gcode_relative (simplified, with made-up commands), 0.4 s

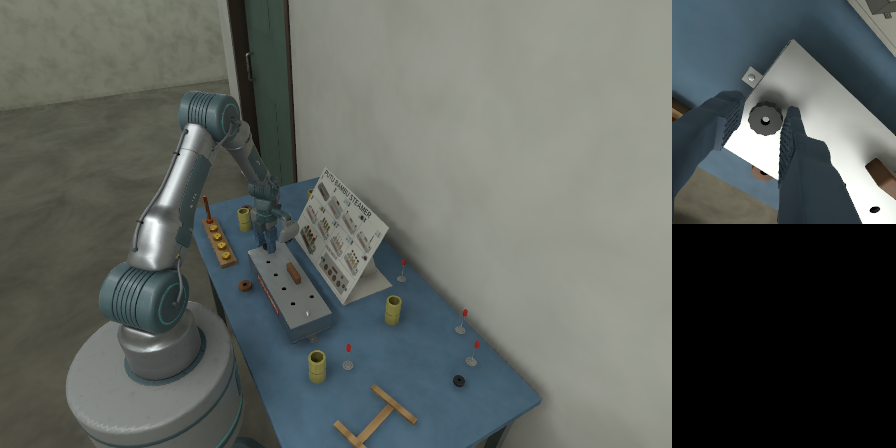R 416 386 89, 0 0 -100, 39 -92 0, 39. Base. Camera 87 -681 1009, 39 70 -60, 88 -47 1

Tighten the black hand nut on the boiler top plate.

G91 G1 X1.0 Y1.3 Z0.6 A-0.2 B0.2 C4.2 S0.0
